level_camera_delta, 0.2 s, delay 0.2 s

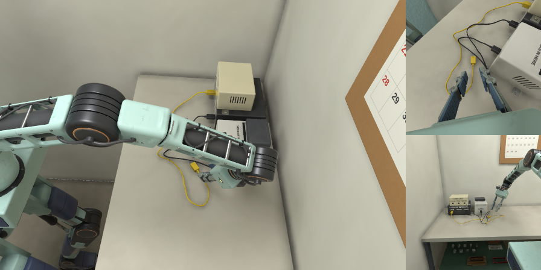R 76 789 535, -33 82 47, 68 -14 72, 36. Base. Camera 1720, 6 76 65, 100 -7 0

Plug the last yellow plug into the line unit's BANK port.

R498503503500521522500 B500500500
